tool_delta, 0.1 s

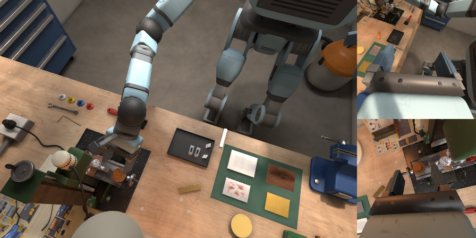R -175 602 131, -33 72 -61, -88 0 47, 62. L 437 378 347, -92 38 11, 13 1 99, 94. Camera 763, 1 91 41, 100 -1 0

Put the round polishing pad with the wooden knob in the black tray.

R500500501500500500500 L500500500
